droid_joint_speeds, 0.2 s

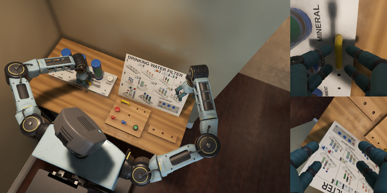R joints 115 53 -104 83 -76 98 80, 522 -313 310, 0 0 -100, -64 77 0, 60, tips 19 -38 131, 19 38 131, -19 38 131, -19 -38 131. L joints 94 55 -114 97 -92 69 -139, 487 287 80, 2 2 -100, -100 0 -2, 20, tips 19 18 131, 19 -18 131, -19 -18 131, -19 18 131. Torso joints 681. Base. Camera -33 -218 1322, 41 9 -91, 36 -93 8

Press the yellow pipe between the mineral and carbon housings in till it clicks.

[0.00, 0.00, 0.00, 0.00, 0.00, 0.00, 0.00, 0.47, 0.000, 0.000, 0.000, 0.000, 0.000, 0.000, 0.000, 0.000, 0.000, 0.000, 0.000, 0.000, 0.04, 0.05, 0.09, -0.03, 0.19, 0.09, -0.15, 0.78, 0.000, 0.000, 0.000, 0.000, 0.007, 0.000, 0.000, 0.006, 0.000, 0.000, -0.006, 0.000, 0.000, 0.000, 0.000, 0.00]
